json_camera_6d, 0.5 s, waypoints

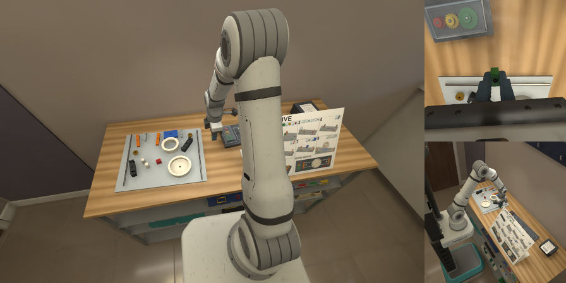R 9 -25 842, 0 63 78, 22 76 -61, 13. Base. Head -9 52. Camera 763, 0 -62 -78
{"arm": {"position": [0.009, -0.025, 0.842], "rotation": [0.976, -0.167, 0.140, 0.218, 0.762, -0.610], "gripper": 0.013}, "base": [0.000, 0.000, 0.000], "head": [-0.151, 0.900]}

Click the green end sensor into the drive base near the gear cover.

{"arm": {"position": [0.181, -0.060, 0.891], "rotation": [0.966, -0.199, 0.166, 0.259, 0.756, -0.601], "gripper": 0.000}, "base": [0.000, 0.000, 0.000], "head": [-0.154, 0.899]}
